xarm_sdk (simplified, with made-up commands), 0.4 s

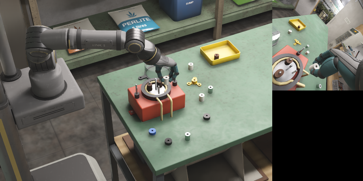R 418 -345 165, 0 -1 -100, 98 -22 0, 13, tips 13 25 105, 20 50 106, 6 51 105. Base. Camera -146 -1448 1173, 29 70 -65, 91 -41 -5
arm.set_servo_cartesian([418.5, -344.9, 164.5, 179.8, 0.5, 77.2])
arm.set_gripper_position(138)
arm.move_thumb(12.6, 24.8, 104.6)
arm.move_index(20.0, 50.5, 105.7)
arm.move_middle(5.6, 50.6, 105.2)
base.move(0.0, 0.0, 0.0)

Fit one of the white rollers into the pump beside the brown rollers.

arm.set_servo_cartesian([403.6, -313.6, 149.6, 180.1, 0.1, 87.7])
arm.set_gripper_position(0)
arm.move_thumb(13.6, 33.1, 102.6)
arm.move_index(19.0, 45.4, 104.0)
arm.move_middle(5.4, 47.1, 103.6)
